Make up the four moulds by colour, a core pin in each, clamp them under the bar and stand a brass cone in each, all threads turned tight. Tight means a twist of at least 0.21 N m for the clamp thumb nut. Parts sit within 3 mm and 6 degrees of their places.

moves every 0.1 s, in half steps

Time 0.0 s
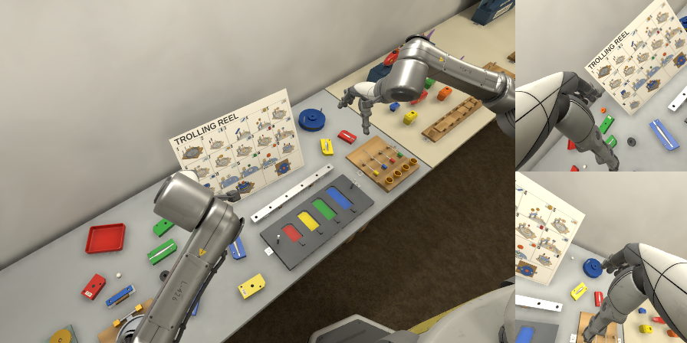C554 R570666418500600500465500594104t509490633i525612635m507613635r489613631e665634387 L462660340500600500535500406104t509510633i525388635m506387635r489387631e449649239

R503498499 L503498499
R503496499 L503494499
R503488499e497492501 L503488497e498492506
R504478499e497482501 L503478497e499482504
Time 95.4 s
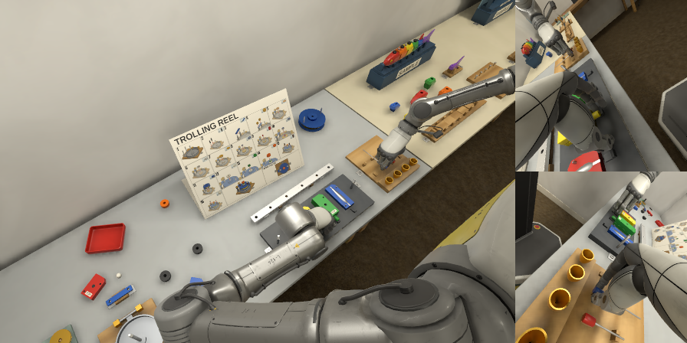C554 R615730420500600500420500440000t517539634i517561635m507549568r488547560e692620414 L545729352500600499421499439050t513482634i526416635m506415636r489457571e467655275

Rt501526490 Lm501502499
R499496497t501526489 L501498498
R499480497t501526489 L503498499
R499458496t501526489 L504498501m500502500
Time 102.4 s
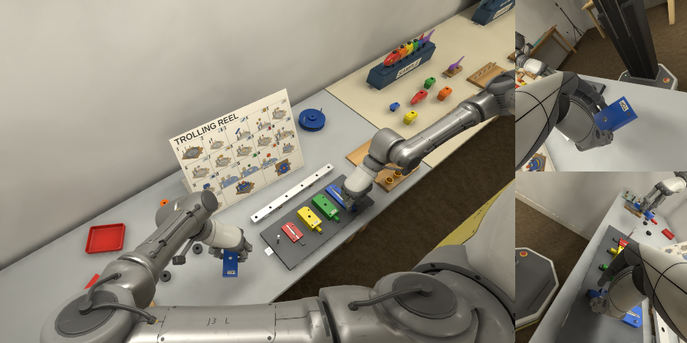C554 R578725377506599492418501443012t515530634i516571635m507547576r489545567e673641416 L482710330499600499400499495034t514475634i526425635m507425635r489453560e450607264

R520424515502500501500i500499500 L609498573503478499500t501477494e503516562
R542434541501498503500m500500502r500499502 L609498573503480499500t501477494
R563456564501498503500m500500502 L609498573502480501500t501477494
R576478579503498503500 L608498575502478501500t500477494
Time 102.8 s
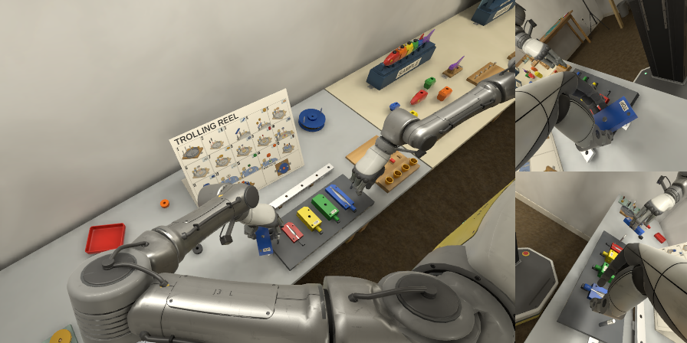C554 R586712386505600494418500443012t515531634i516571635m507546579r489543571e681625419 L505710346499600499402499480034t514475634i526425635m507425635r489453560e452610278

R582494585504498501500 L608498575503478499500t500477494e521522586
R582498585504498501500m500501501 L608498575503480499500t500477494e526528588
R582498585504498501500 L609498573503480499500t500477494e531540581
R580498584503496503500 L607498572503478499500t500477494
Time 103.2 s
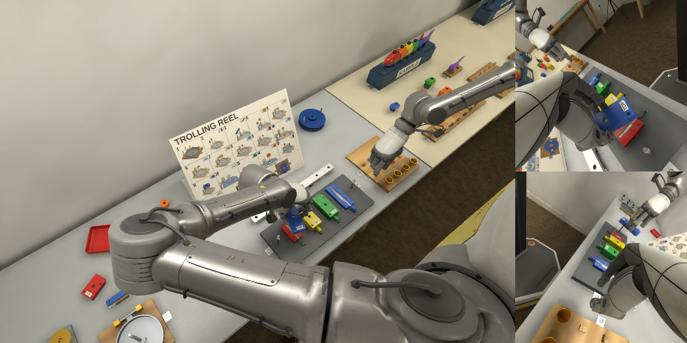C554 R603711405503600497419500442012t515531634i516570635m507547580r489543571e692610415 L528710362499600499406499465034t514476634i526425635m507425635r489453560e457616296

R580498584503496503500 L608500570503478499500t500477494
R579502582504498501500 L607498572504478499500t500477494
R574510576504498501500 L607500572504478499500t500477494
R554532553 L607500572503478499500t500477494
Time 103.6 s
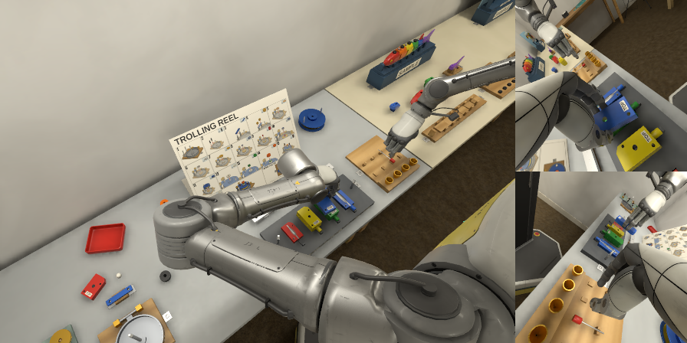C554 R620712423500600499420499440012t515531634i516570635m507547580r489543571e698606411 L551710378500600499413499451034t514476634i526425635m507425635r489453560e468632310

R531554529503498499500 L601506570503480499500t500477494
R512556510503498499500e482540509 L575530553502484501500t500477494
R502540501e482530509 L547554532502490501500t500477494
R497520495e490516505 L522558511t500477494
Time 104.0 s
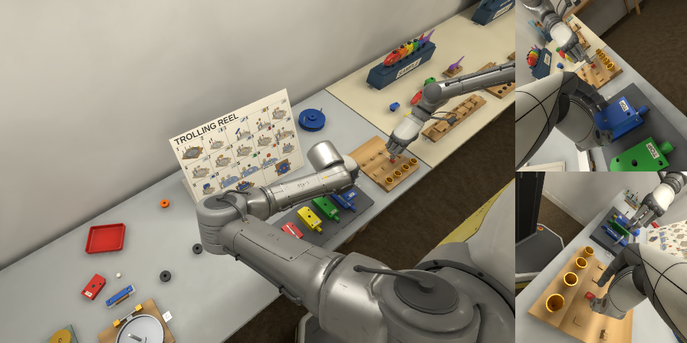C554 R625723428500600500421499439012t515531634i516570635m507547580r489543571e696612412 L568716390500600498419499441034t514476634i526425635m507425635r489453560e482645320

R497504495e495508503 L506548500t500477494
Re497502501 L501528496t500477494
Lt500477494
Lt500477494
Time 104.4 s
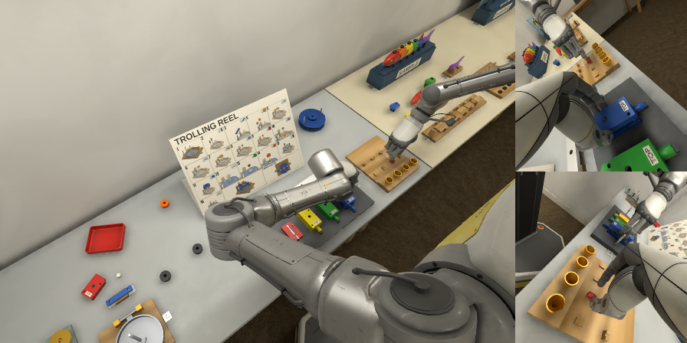C554 R624723427500600500421500439012t515531634i516570635m507547580r489543571e696613412 L568723390500600499419499441034t514476634i526425635m507425635r489453560e485650319

Lt500477493
L499498497t500477493
Lt500477494
R497496495 L497498495t500477494
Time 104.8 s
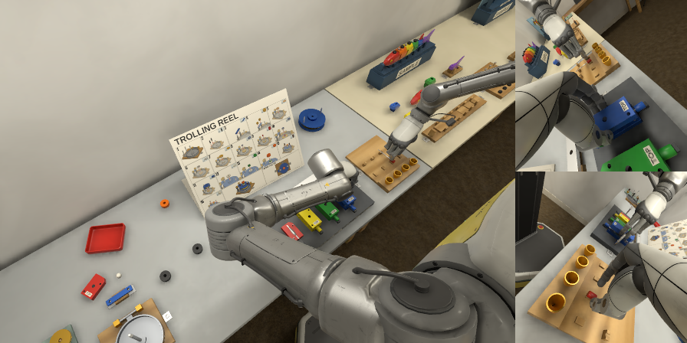C554 R625724427500600500421500439012t515531634i516570635m507547580r489543571e696613412 L568723390500600500419499441034t514476634i526425635m507425635r489453560e485650319

R497496495 L497498495t500477494
R497496495 Lt500477494
Lt500477494
Lt500477494
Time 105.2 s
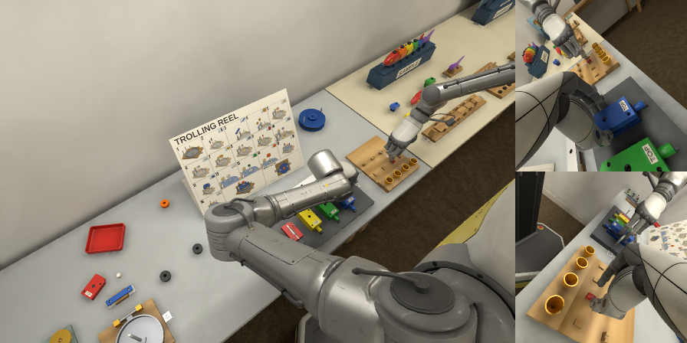C554 R624723427500600500421500439012t515531634i516570635m507547580r489543571e696613412 L568723390500600500419499441034t514476634i526425635m507425635r489453560e484650319

L499496497t500477494
R501504498 L499498497502498501500t500475493i499512497m499513496
R501516498 L499502496501496498500t500474493
R501526498t500502500i500498500 L501506496501496498500t500474493
R501530498t500504500i500496500 L501510498t500474493
